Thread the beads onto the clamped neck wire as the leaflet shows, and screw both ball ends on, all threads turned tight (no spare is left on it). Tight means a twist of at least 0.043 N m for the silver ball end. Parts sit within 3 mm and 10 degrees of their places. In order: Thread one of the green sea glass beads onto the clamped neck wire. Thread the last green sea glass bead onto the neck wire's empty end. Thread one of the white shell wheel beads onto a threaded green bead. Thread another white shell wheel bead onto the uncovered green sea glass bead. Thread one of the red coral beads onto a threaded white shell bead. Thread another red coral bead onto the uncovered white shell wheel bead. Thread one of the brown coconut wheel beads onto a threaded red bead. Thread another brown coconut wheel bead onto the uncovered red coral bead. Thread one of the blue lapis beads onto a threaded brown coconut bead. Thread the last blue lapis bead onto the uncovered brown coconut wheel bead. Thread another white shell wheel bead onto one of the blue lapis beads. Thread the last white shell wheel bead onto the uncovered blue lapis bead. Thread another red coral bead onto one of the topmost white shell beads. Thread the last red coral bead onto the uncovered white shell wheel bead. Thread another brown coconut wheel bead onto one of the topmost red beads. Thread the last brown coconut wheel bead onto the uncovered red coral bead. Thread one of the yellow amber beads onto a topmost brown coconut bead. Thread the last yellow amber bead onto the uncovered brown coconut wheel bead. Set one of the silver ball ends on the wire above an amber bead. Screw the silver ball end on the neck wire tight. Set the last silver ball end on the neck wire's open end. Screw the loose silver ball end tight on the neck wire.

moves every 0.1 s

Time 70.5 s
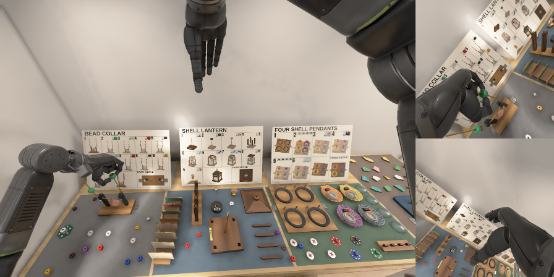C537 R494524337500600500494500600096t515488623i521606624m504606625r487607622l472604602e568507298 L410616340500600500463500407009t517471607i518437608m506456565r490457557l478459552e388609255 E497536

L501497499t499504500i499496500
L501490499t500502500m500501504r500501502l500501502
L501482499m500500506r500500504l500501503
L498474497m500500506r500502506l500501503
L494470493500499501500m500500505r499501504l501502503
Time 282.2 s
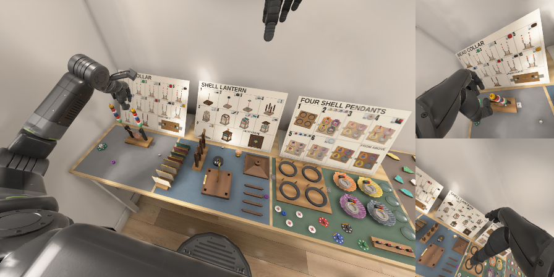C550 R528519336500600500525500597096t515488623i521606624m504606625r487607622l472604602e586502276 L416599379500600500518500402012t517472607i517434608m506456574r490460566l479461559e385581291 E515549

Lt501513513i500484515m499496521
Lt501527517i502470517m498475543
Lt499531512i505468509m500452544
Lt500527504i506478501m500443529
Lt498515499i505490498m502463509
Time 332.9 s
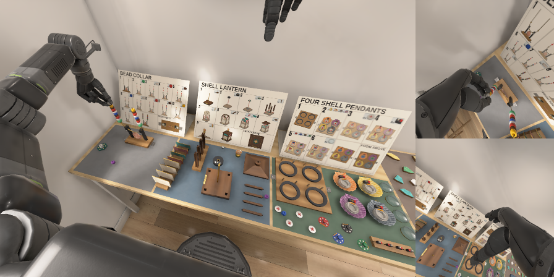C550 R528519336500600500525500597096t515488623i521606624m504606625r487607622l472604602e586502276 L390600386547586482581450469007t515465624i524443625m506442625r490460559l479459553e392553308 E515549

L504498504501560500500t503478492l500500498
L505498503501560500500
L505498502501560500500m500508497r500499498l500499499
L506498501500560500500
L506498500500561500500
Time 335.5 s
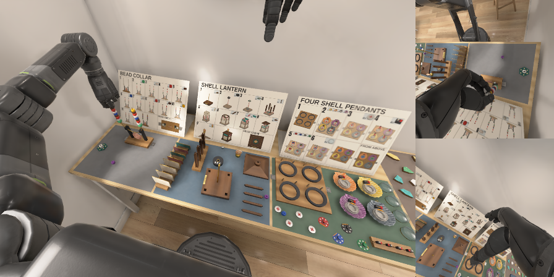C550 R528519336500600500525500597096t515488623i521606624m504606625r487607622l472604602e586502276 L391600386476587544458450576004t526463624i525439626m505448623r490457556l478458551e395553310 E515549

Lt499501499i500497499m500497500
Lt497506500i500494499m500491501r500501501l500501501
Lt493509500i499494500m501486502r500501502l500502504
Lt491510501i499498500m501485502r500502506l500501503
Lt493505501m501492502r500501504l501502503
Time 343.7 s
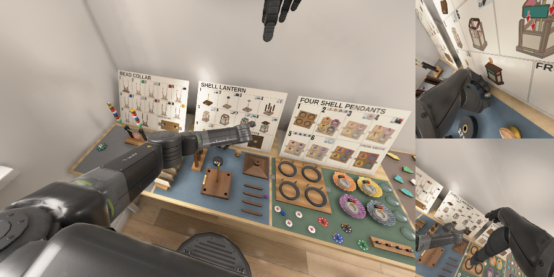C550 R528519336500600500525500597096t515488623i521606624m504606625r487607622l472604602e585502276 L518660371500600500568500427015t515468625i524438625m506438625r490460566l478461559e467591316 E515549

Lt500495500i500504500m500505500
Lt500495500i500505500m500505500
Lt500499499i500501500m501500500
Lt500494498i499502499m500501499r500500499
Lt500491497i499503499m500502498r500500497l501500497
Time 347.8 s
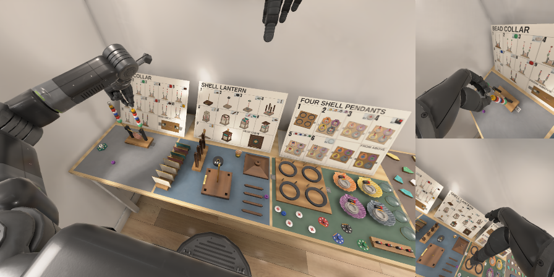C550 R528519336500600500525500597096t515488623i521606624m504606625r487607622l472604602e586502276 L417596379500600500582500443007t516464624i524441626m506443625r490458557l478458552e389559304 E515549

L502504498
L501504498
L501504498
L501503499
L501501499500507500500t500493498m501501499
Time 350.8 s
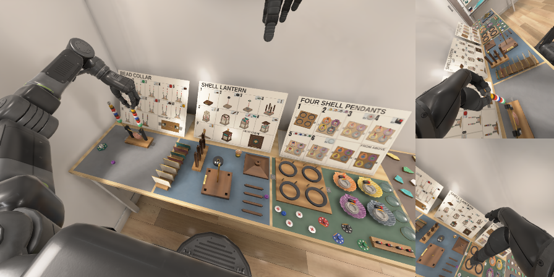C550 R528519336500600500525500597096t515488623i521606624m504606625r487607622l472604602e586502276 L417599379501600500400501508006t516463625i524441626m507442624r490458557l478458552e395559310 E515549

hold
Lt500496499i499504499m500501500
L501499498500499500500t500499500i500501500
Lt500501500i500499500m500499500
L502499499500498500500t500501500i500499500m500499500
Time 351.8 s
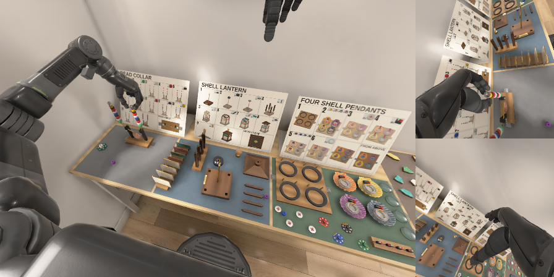C550 R528519336500600500525500597096t515488623i521606624m504606625r487607622l472604602e587502276 L418600379475596491408474470017t515469625i525436626m507438625r490458558l478459552e390557305 E515549

L505500503491465523500t500501499m500499500r500501504l500501503
L503500504489463520500l501502503
L500500504491455511500i500501500l501502503e513493511
L498499502496447504500r500500502l501501503e502494502
L495498500500442501500r500500502
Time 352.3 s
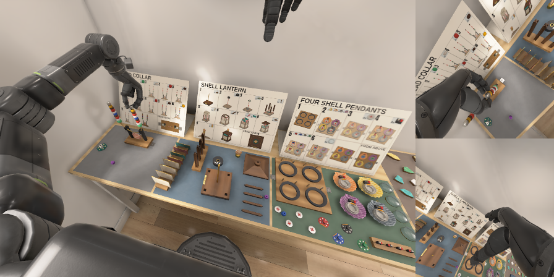C550 R528520336500600499525500597096t515488623i521606624m504606625r487607622l472604602e586502276 L417600380478586455462450422017t515470624i524437625m507437625r490459562l479462557e395554310 E515549

L495498499500442500500r500500502
L495499499500442500500r500500502l500500501
L496499498500441500500l500500501
L497498497500440500500r500500502l500500501e492497494
L497498496500440500500r500501501
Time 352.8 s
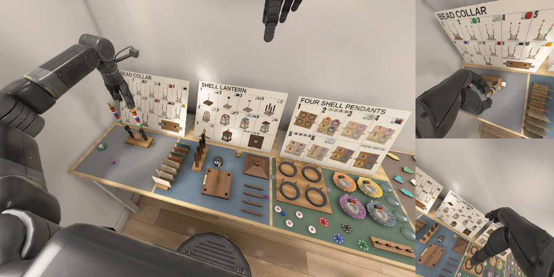C550 R528519336500600500525500597096t515488623i521606624m504606625r487607622l472604602e586502276 L417600379528587459549450428017t516470624i524437625m507437625r490459565l479461559e391554307 E515549

L497498495500441500500r500501501
L498499494500442500500
L499498494499441500500
L500499494499441500500
L502499494499441500500e500500500
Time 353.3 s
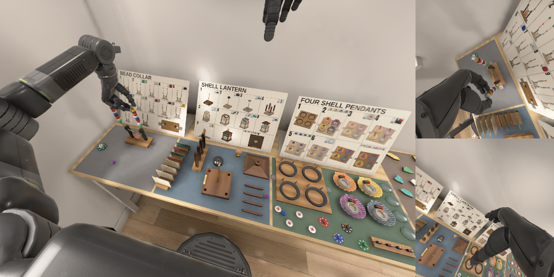C550 R528519336500600500525500597096t515488623i521606624m504606625r487607622l472604602e586502276 L417600379550586503586450506017t516470624i524437625m507437625r490460566l479461559e389555305 E515549

L502498495500445501500
L501498496500464501500
L501499497500486500500
hold
hold
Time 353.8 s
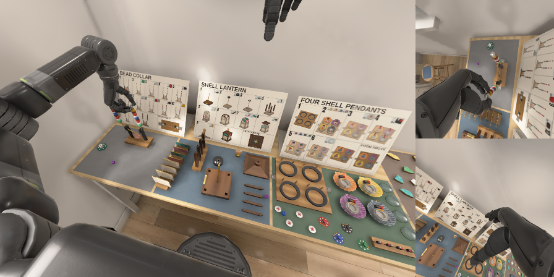C550 R528519336500600500525500597096t515488623i521606624m504606625r487607622l472604602e586502276 L417600379544587524576450541017t516470624i524437625m507437625r490460566l479461559e389555305 E515549

L501498499500500500500
hold
Lt499496500i500504500m500504500
L501498499500501500500
L501498499500502500500i500504500m500504500
L500499499500503500500t500501500i500504500m500504500
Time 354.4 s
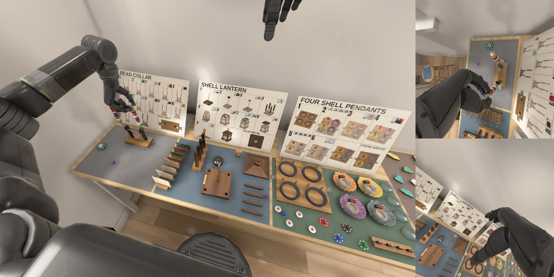C550 R528519336500600500525500597096t515488623i521606624m504606625r487607622l472604602e586502276 L417599379545587523577450539012t515467624i524441625m507440625r490460566l479461559e389555305 E515549

L500499499500503500500i500505500m500499500
L501499499500503500500t500496499i499501499m500501499
L501498501500514500500t501490498i499500499m500502499r500500498l500499499
L501498503501535500500t501489497i499500499m499504499r500500497l501500497
L500499503501552500500t500493498m499503499
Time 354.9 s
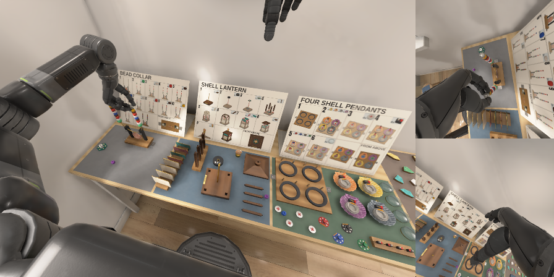C550 R528519336500600500525500597096t515488623i521606624m504606625r487607622l472604602e586502276 L417599379549587511584450519009t515465624i523442625m506440625r490460564l479461558e389555305 E515549

L500499503500557500500t500494498i500503499m500504498r500500497l501499497e500498499
L501499504500559500500t499493498r500500497l501499498
L502499504500559500500t499491497i499504499l501499498
L503499503501558500500t499490497m500504499r500500497l500500498
L504499502501558500500l500500498e505497505
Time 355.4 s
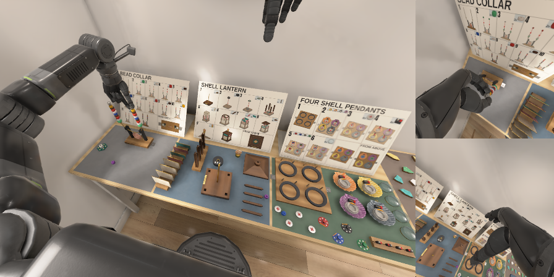C550 R528519336500600500525500597096t515488623i521606624m504606625r487607622l472604602e586502276 L417600380531586461554450432008t516466624i523443625m506442624r490460560l479460554e391555307 E515549

L505499501501559500500r500499497l500500498
L505499500501558500500l500499498
L505499499500558500500
L505499498500558500500t498489496i500502499r500499498
L504499497500558500500
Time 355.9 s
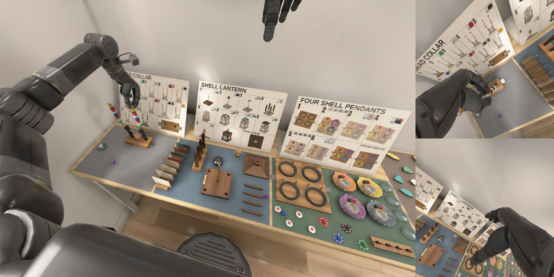C550 R528519336500600500525500597096t515488623i521606624m504606625r487607622l472604602e586502276 L418600380482586453470450419008t516466624i523443625m506442625r490459557l479459552e395555310 E515549

L504499496501559500500r499499499l500499499e504497504
L504499496500559499500
L503499495500559499500t497490497r499498499
L502499495500558500500
L501499494500558500500
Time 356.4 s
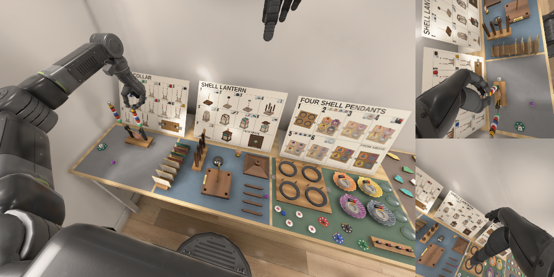C550 R528519336500600500525500597096t515488623i521606624m504606625r487607622l472604602e586502277 L418599379451587491415450485007t516465624i524442625m506442625r489457556l478458551e396554312 E515549

L500500494500559500500
L499500494500558500500e497499498
L499499495500558500500t496492497m500504498e496497497
L498499495500558500500e495499496
L497500496500558500500e494499495
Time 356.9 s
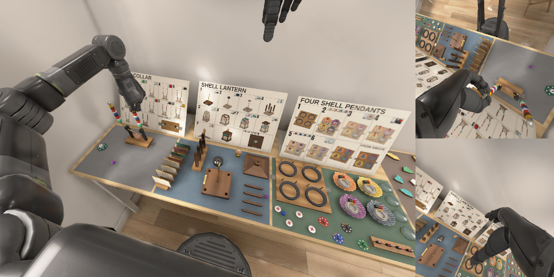C550 R528519336500600500525500597096t515488623i521606624m504606625r487607622l472604602e586502277 L418600379468586538443450565008t515465624i524442625m507441625r489457556l478458551e395555310 E515549

L496499497500558500500
L497499497499545500500
L499499498499525501500
hold
hold
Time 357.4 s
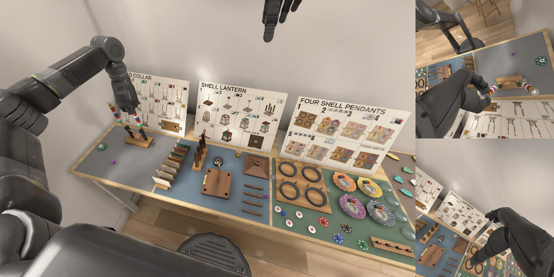C550 R528520336500600500525500597096t515488623i521606624m504606625r487607622l472604602e586502276 L417600378490587549484450585008t514465624i524443624m507441625r489457556l478458551e393554308 E515549

hold
L501499499500499500500t499496499i500501500m500503499
L501499499501498500500t500499500i500500501m500501500
L501499499501498500500t500501500i500499500m500499500
L501499499500494500500t500502500i500498500m500498500
L503500500500475500500m500498500
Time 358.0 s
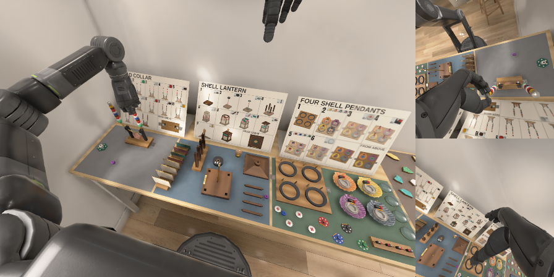C550 R528519336500600500525500597096t515488623i521606624m504606625r487607622l472604602e586502277 L417600379487587548477450584011t514467624i524441625m507439625r489457556l478458551e393554308 E515549

L505499501500455500500i500498500
L505499502500444500500m500499500e507499507
L504499503500442500500
L504498503500442501500
L503498503500441500500
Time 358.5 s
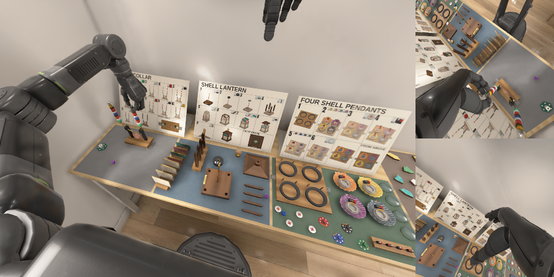C550 R528519336500600500525500597096t515488623i521606624m504606625r487607622l472604602e586502276 L418600379452587515418450527014t514467624i524439625m507438625r489457556l478458551e396554311 E515549

L501498504501441500500i499501499
L500499504501442500500e500499500
L500498504500441501500e500497499
L498498503500441500500e498498499
L497499502500441500500i500502500
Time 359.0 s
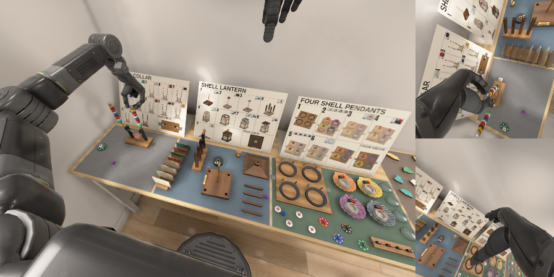C550 R528520336500600500525500597096t515488623i521606624m504606625r487607622l472604602e586502276 L418600380463587467435450443014t514468624i523439624m507438625r489457556l478458551e396554311 E515549

L496498501500441500500i500501500
L496498501500442501500
L496498500500442501500i500501500e493498494
L496499499500442500500e492498493
L496499498500441500500e492499493
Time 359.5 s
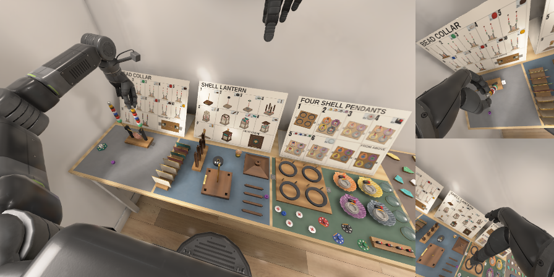C550 R528519336500600500525500597096t515488623i521606624m504606625r487607622l472604602e586502276 L417600380510586451516450415014t514468624i524440625m507438625r489457556l478458551e393554309 E515549

L496498497500442500500e493500494
L497499496500441501500t500499499e493501493
L497498495500441501500e494499495
L498499495500442500500t500498499
L499498494500442500500
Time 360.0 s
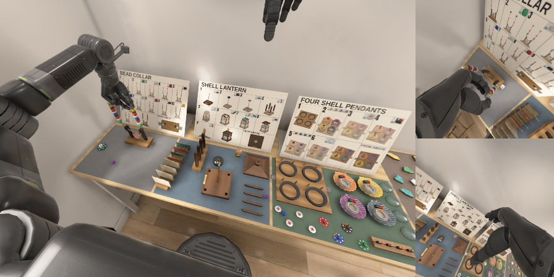C550 R528519336500600500525500597096t515488623i521606624m504606625r487607622l472604602e586502276 L417600379547587484582450471014t514468623i524440625m507438625r489457556l478458551e389554305 E515549

L500498494499442500500t501498500
L501499494499442500500
L502499494500445500500
L502499496500465500500t501498500e501500501
Le501496502
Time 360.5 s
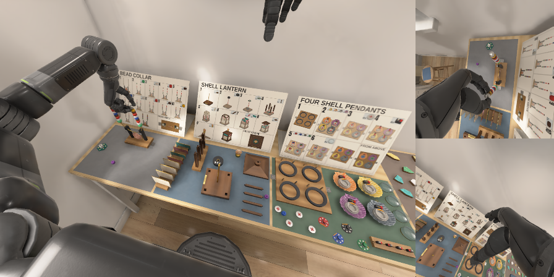C550 R528519336500600500525500597096t515488623i521606624m504606625r487607622l472604602e586502276 L417600379545587523577450539013t514468624i524440625m507438625r489457556l478458551e389555305 E515549

L501498499500498500500
hold
hold
L500499499500500500500
hold
Lt501501501i500503501m500504501r501503511l501503509
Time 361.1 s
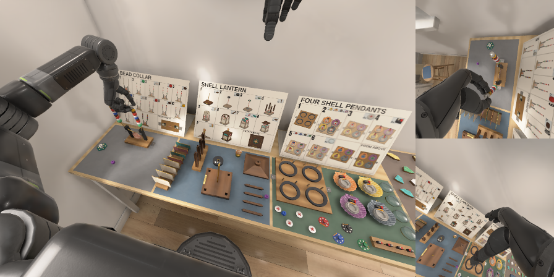C550 R528519336500600500525500597096t515488623i521606624m504606625r487607622l472604602e586502276 L417599379544587524576450541013t514467624i524440625m507438625r489457556l478458551e389554305 E515549

L501499498500501500500t501502501
L501499499500502500500i500504500m500504500
L501498499500503500500t500497499i500501499m500501499
L502498499500503500500t500492498i499502499m499502498r500500499l500499499
L502498499500503500500t501488497i499504499m499504498r500500497l500500497
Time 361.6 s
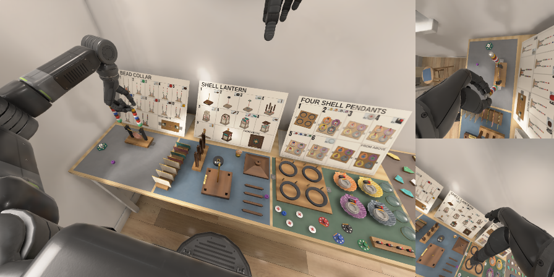C550 R528519336500600500525500597096t515488623i521606624m504606625r487607622l472604602e586502276 L417599379545587522578450538010t515467624i524442625m506441625r490460566l479461559e389554305 E515549

L501498500500514500500i499505498m499505498l501500497
L500498502500535500500t501490497i499506498m500506498r500500497l501500497
L500499503501551500500t500490497i499507498m500506498r500500497
L500499504501558500500i499505498l500500498
L501499504501559500500r499500497l500500498
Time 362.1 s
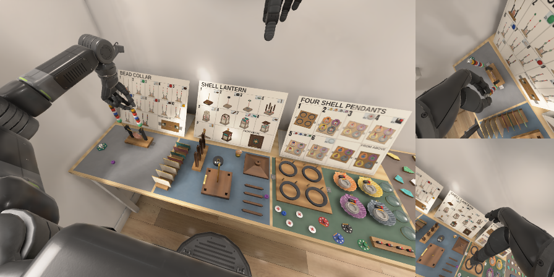C550 R528519336500600500525500597096t515488623i521606624m504606625r487607622l472604602e586502276 L417599379549586491585450485007t516466624i524445625m506442625r491460561l479461555e389554305 E515549

L503499503500558500500e504497504
L503499502500557500500i499503499r500500497l500499498
L504499502501558500500
L505499501501559500500
L505499500501558500500t498490497r500499498l500499499
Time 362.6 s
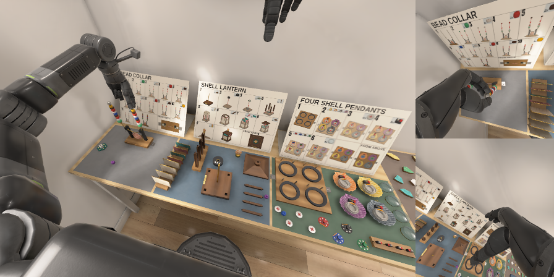C550 R528519336500600500525500597096t515488623i521606624m504606625r487607622l472604602e586502276 L417600380513586451522450416007t516466624i523444625m506443625r491460558l479460553e392554308 E515549

L505499499500559500500e507499505
L505499498500558500500e507497506
L504499497500559500500t497490497r499499499l500499499
L504499496501558500500
L503499496500559500500
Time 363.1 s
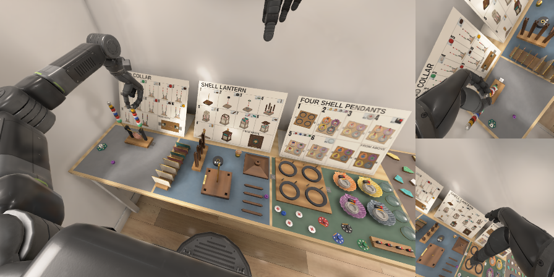C550 R528519336500600500525500597096t515488623i521606624m504606625r487607622l472604602e586502276 L418600379465587464440450438007t516466624i524444625m506443625r490458556l478458551e395554311 E515549

L502499495500559500500m500503499r500498499
L501499495500558500500
L501499494500558500500e499497499
L500499494500559500500
L499499495500558500500
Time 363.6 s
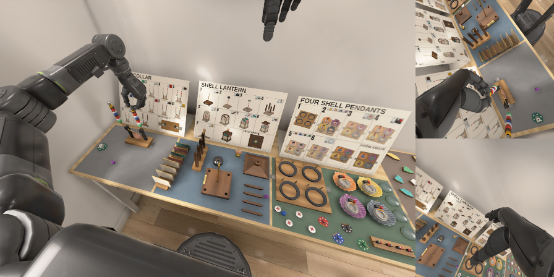C550 R528519336500600500525500597096t515488623i521606624m504606625r487607622l472604602e586502277 L418600379451586512416450520007t516465624i524444625m506442625r490457556l478458551e396554311 E515549

L498500495500558500500
L497499496500558500500
L496499496500559500500
L496499497500559500500t497491497i499505498m500505498e494497496
L497500498499546500500e496496497
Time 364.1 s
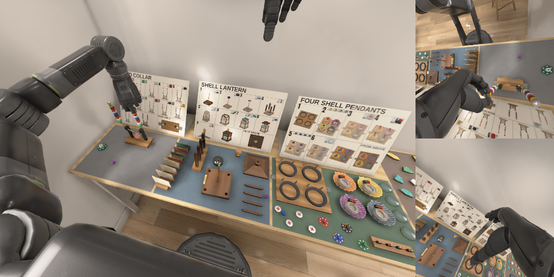C550 R528519336500600500525500597096t515488623i521606624m504606625r487607622l472604602e586502277 L417600379485586548473450582007t515465624i524444625m506441625r490457556l478458551e393554309 E515549

L499499499499524500500
L501499499
hold
hold
L502499499501499501500t499496499i499502500m500503499
L502499499501498501500t500499500i500500501m500501500
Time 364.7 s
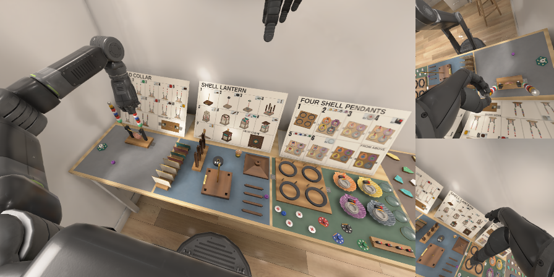C550 R528519336500600500525500597096t515488623i521606624m504606625r487607622l472604602e586502276 L417600378490587549483450585007t515465624i524444625m506442625r490457556l478458551e393554308 E515549

L501499499500498500500t500501500i500499500m500499500
L502499500500494500500t500501500i500499499m500498500
L503500501500475500500t500502500i500498499m500497500
L505499501500455500500t500502500i500497500m500497500
L506499502500444500500
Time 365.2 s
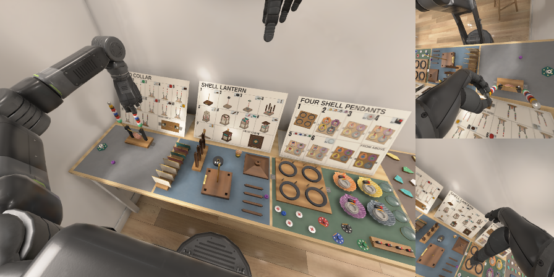C550 R528519336500600500525500597096t515488623i521606624m504606625r487607622l472604602e586502276 L418600379475587543456450575013t515468624i524441625m506438625r490457556l478458551e394554309 E515549

L505498503500442501500i500498500
L503499503500441501500e505498504
L502498503500442500500
L501498503501441500500
L500498504501441500500i499501500
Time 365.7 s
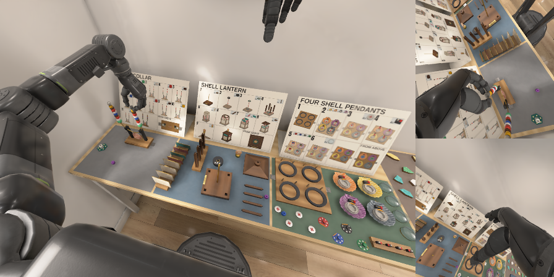C550 R528520336500600500525500597096t515488623i521606624m504606625r487607622l472604602e586502276 L418600379450587500413450501015t515469624i524439625m506437625r490457556l478458551e396555311 E515549

L499499504500441500500
L499499503500441500500r500501501l500501501e498498499
L498499502500442501500
L496498501500442501500
L496498501500442500500
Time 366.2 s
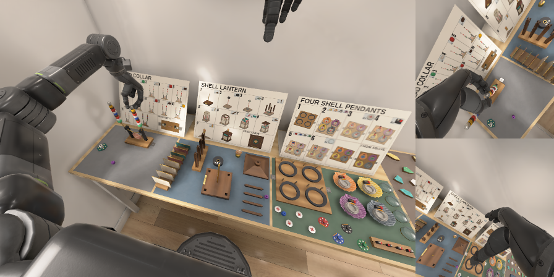C550 R528519336500600500525500597096t515488623i521606624m504606625r487607622l472604602e586502276 L418600380474586457456450426015t515469624i523439625m506437625r490458557l478459552e395554310 E515549

L496498500500442500500i501500500
L496498499500442501500e492498492
L496498498500442501500e492496493
L496498497500441500500i500499500r500501502l501500502
L497498496500441500500
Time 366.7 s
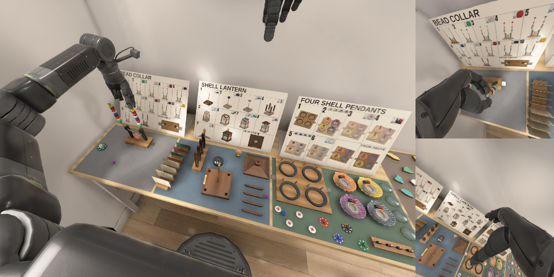C550 R528519336500600500525500597096t515488623i521606624m504606625r487607622l472604602e586502276 L417600380524586456541450424015t515469624i524439625m506437625r490458557l478459552e391554307 E515549

L497499495500442501500
L498499495500442501500r500500502l500501502
L499499494500441500500i500499500r500501504l500501504e496501496
L500499494500441500500r500501504l501502503e498500498
L501498494500441500500r500500502l500500502e499499499
